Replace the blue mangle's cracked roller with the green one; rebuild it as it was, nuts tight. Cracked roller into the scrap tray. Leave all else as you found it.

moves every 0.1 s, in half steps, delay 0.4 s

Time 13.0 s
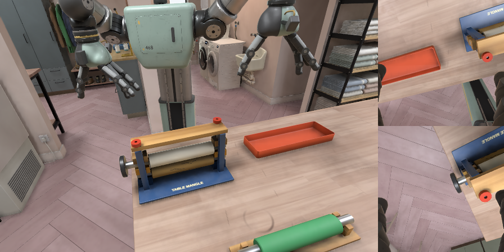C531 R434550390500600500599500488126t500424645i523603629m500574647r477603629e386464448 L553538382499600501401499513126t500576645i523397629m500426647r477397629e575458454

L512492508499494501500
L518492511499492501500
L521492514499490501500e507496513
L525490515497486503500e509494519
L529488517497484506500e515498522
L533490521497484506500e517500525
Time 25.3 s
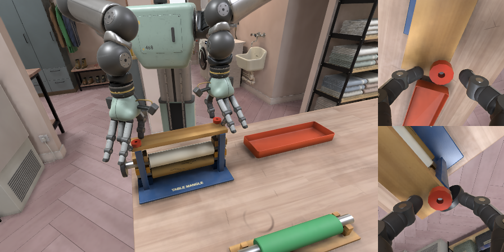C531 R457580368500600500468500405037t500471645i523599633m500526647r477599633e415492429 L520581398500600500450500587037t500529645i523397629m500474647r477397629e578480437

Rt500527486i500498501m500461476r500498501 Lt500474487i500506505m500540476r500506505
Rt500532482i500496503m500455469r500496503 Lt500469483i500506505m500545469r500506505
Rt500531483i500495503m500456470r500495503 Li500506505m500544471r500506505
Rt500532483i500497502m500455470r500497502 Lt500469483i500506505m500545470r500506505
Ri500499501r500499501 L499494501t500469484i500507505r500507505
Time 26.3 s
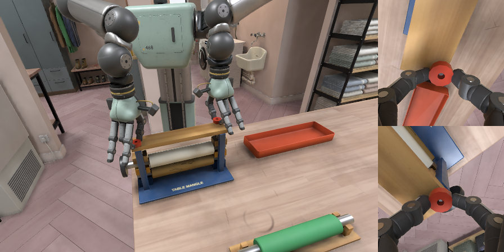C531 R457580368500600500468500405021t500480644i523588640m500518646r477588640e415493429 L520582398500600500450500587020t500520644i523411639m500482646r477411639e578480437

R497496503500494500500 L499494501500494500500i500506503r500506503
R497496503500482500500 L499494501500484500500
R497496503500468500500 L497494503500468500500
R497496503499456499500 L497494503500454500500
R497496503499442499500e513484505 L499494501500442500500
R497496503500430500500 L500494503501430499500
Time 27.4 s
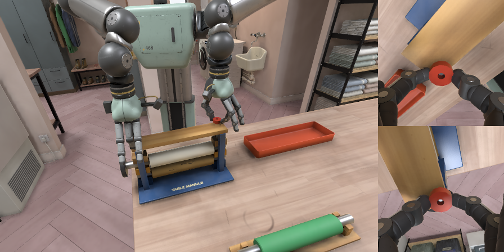C531 R457580368500600500523500403020t500480644i523584643m500518646r477584643e416488430 L520582398500600500411500546020t500520644i523421645m500482646r477421645e579483436

R498496504499396499500e506504497 L501494504501394499500
R498496504499394499500e506504497 L501494504501392499500
R498496504500394500500e510504499 L501494504500394500500
R498496504500396500500e510504499 L501494504500396497500
R497494506500394500500e506504500 L503494506501394499500
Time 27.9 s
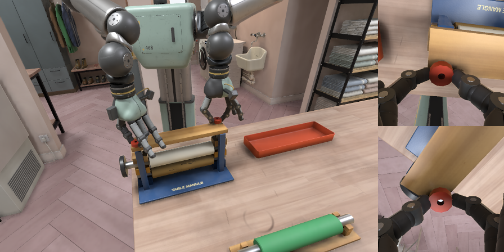C531 R457580368500600500594500466020t500480644i523584643m500518646r477584643e417485431 L520581398500600500412500453020t500520644i523421645m500482646r477421645e580485436

R497496506500394500500e507506499 L501494507501394499500
R497496506500392500500e506506497 L501494507501392499500e494492500
R497494506499394499500e506504500 L501494507501392499500e493484498
R497496506500394497500e507504499 L501494507501394499500
R497496506500396500500e508504500 L501494507501396499500
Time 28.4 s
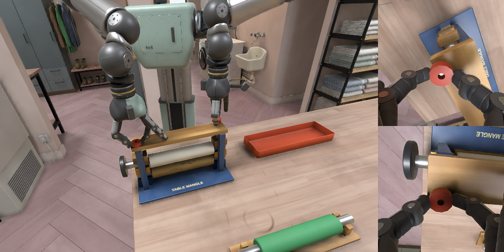C531 R457580368500600500586500552020t500480644i523584643m500518646r477584643e417485431 L520581398500600500481500402020t500520644i523421645m500482646r477421645e581487435

R497494506500394500500e506504500 L500494508501392499500
R497494506499394499500e506504497 L500494508501392499500e497500497
R496496504499394499500e506506497 L500494508501394499500e493490498
R496494504499392499500e509506497 L500494508501394499500
R496494504500394500500e510506499 L498494507501396499500
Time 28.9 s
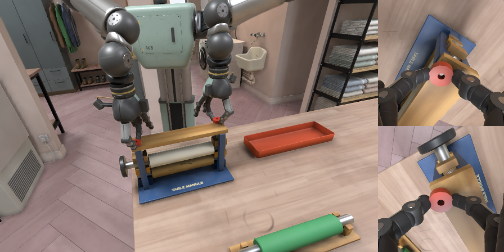C531 R457580368500600500502500600020t500480644i523584643m500518646r477584643e417485431 L520581397500600500573500432020t500520644i523421645m500482646r477421645e581487435

R496496504500394500500e507506499 L498494507500394500500
R496496504499394499500e507504499 L498494507500392500500e499498499
R496494504499396499500e507506499 L498494507501394499500e493488498
R497496503499394499500e509506497 L498494507501396499500
R497496503500394497500 L497494506500396500500
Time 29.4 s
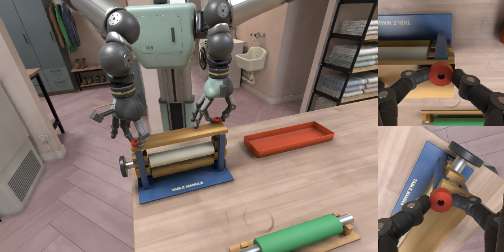C531 R457580369499600500411499546020t500480644i523584643m500518646r477584643e417485431 L520581397500600500594500535020t500520644i523421645m500482646r477421645e581488435

R497494503500394500500 L497494506500394500500e499508496
R499494501500424500500 L497494506500422500500
R497496503499464499500 L497494506500464500500
hold
hold
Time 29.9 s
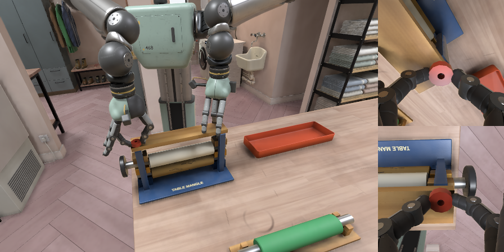C531 R457580369500600500413500451020t500480644i523584643m500518646r477584643e418482433 L520581397500600500521500598020t500520644i523421645m500482646r477421645e581488435

R497494503500508500500t500523490i500504498m500465482r500504498 L497494503500508500500t500477490i500501500m500535482r500501500
R497494503500516500500t500507498i500501499m500489497r500501499 L497492503500516500500t500493498m500511497
R497494503500524500500t500499500i500499500m500499500r500499500 L496492504500524500500t500501500i500499500m500500501r500499500
R497494503500538500500i500499501m500500499r500499501 L496494504500536500500i500499500m500500499r500499500
R497496503500566500500t500500499m500500499 L497494503500566500500m500500499e493490498
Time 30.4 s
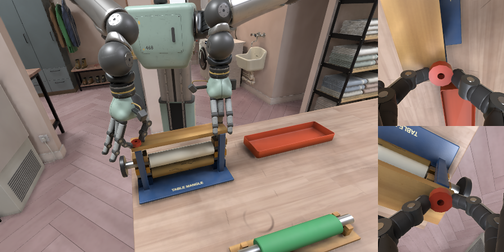C531 R457580368500600499428500430020t500480644i523584643m500518646r477584643e419481433 L520581398500600500496500600020t500520644i523421645m500482646r477421645e581488435

R498498504500594500500m500500499 L497496503500594500500t500500499
R497498506500606500500t500498499i500502499m500504500r500502499 L498498504500606500500t500503499m500498499
R496498504500610500500t500495500i500509494m500506500r500509494 L498498504500608500500t500506500i500491495m500495499r500491495e492488500
R497498506501610501500t500495500m500507500 L498498504500608500500t500506500i500486492m500495499r500486492
R498500507501608501500i500512491m500503500r500512491 L497498506499608501500t500504501i500486492m500496500r500486492
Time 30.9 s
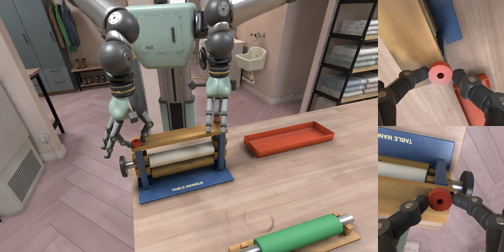C531 R457579368500600500406499466026t500476645i523584643m500520646r477584643e417484432 L520580398500600500538500593026t500522645i523421645m500479647r477421645e581487435

R500500506500610500500t500499500i500508494r500508494e505522493 L498498504499610501500t500501501i500487491m500499501r500487491e492488500
R498500504499608501500e506508497 L500498503499608499500i500490492r500490492
R498498504500608503500i500504497r500504497e511502500 L497498503499610499500i500492494r500492494
R498498504500608500500i500504496r500504496e510502499 L497498503499608501500i500495496r500495496
R498498504500610500500i500504496r500504496e507506499 L498498504499612501500
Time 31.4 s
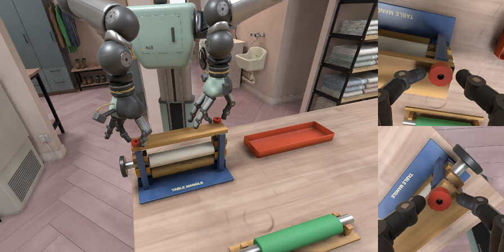C531 R457579369500600500417500556037t500472644i523592638m500527646r477592638e415491429 L520580398499600500597500525036t500528644i523409638m500474646r477409638e580485436

R498498504500610500500e506508497 L498498504500612500500i500499499r500499499
R500498503500610500500i500505495r500505495e510506499 L500498503500610500500e499508493
R497500503500608500500e511504498 L500498503499608501500
R498500504501610501500e510506499 L500500503499608501500i500498498r500498498
R498498504500610503500e508504500 L499496501497608500500
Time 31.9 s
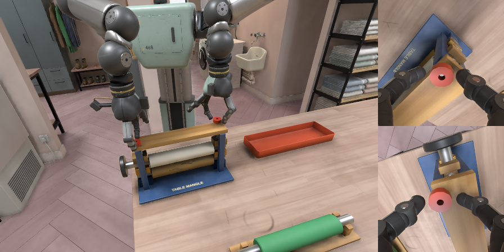C531 R457579369500600500505500600037t500472644i523597634m500526646r477597634e415491429 L520581398500600500571500430036t500528645i523398629m500474647r477398629e578481437

R497498503499610501500e507504499 L498498504499610499500e499510493
R497498503500608500500e506502500 L498498504499610499500
R497498503500608500500e507504499 L499498501500608500500
R499498501499610501500e506508497 L497498500499610501500
R497498503500610500500e506508497 L499498501499610501500e502510496
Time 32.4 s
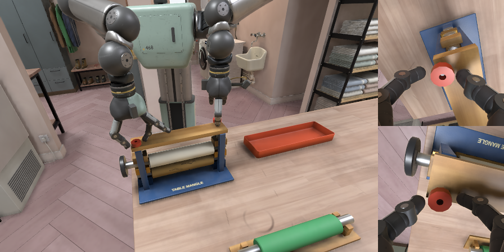C531 R457579369500600500593500536037t500472644i523598633m500526646r477598633e415491429 L520581398500600500465500406036t500528645i523399631m500474647r477399631e578481437

R496498504500610500500e504504499 L500498503500608500500
R497498503500608500500e504504499 L500498503500608500500
R497498503500610500500m500499500e509506497 L496496501499610501500t500498500i500498498m500502500r500498498
R496500504500610500500t500504500m500496500e507506499 L497500503499610501500t500494500m500506500e503514494
R497500506499606501500t500508500m500492500 L497500503497606500500t500491500m500509500
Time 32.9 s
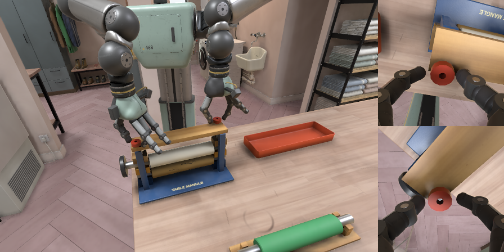C531 R457579368500600500579500439037t500472644i523598633m500526646r477598633e415492429 L520581398500600500402500482036t500528645i523399631m500474647r477399631e579481437

R498500504499588501500t500510500m500490500e506514495 L500500503499588499500t500495500m500506500
R498500504500560500500t500501500m500497499 L499498501500560500500t500499500m500506500
R497498503500490500500t500506498i500503498m500491496r500503498 L499498501500492500500t500494498i500498499m500510497r500499499
R497500503500424500500t500512495i500499500m500482492r500499500 L500498503500426500500t500487495i500501501m500519492r500501501
R500498503500396500500t500515494i500496503m500478491r500496503 L498498504500394500500t500481493i500505504m500526488r500505504
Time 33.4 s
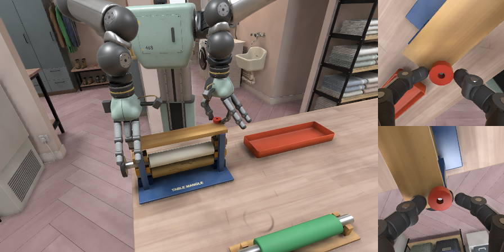C531 R457580368500600500491500400028t500476644i523598633m500521646r477598633e414493428 L520581398500600500432500573026t500523645i523400631m500479647r477400631e578481437

R500496503500390497500i500494505r500494505 L498498504500388500500t500482493i500506505m500524489r500507505
R498496504500390497500t500516494i500493505m500478491r500493505 L498498504501390499500t500481493i500506505m500524489r500507505e500510494
R500496506499390499500i500493505r500493505 L498498504501390499500i500506505r500507505e496502496
R500496506499390499500i500494504r500494504 L498496504501390499500i500506504r500507504e496502496
R500496506500392500500t500515495i500494504r500494504e513492505 L501496504500392500500r500507504
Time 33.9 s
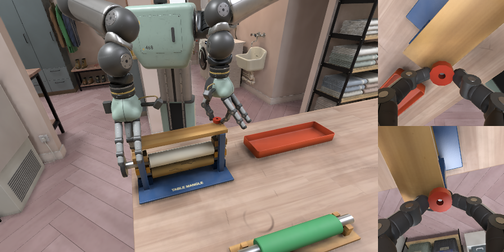C531 R457580368500600500531500405022t500478644i523596635m500518645r477596635e416490429 L520581398500600500408500539022t500522645i523402633m500482646r477403634e580484436

R498496504500390500500e507506499 L501498504500390500500i500504502r500505503
R497498506500390500500e504510496 L500498506501390499500t500482493i500505503r500506503
R497498506500390500500e503504500 L500498506501390499500i500506503
R497496506501392499500e508504500 L500498506501390499500i500506503
R497496506501392499500e508504500 L500496506501392499500r500504501
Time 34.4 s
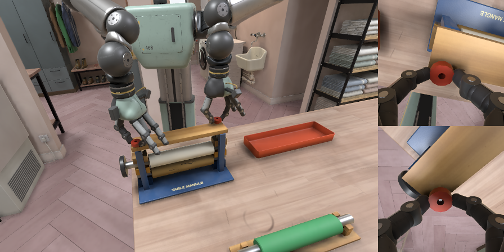C531 R457580368500600500598500479022t500478644i523587641m500518645r477587641e417486431 L520581398499600500419499441022t500522645i523411639m500482646r477414641e581486436

R497498506499390499500e504504499 L500498506501390499500i500505502r500503501e495502494
R497496506499390499500e504504499 L500498506501388499500e493496495
R497496506499390499500e507504499 L500496506501390499500
R496498504500388500500e507504499 L500498506501390499500e493492498
R496496504500390500500e507506499 L500498506501390499500
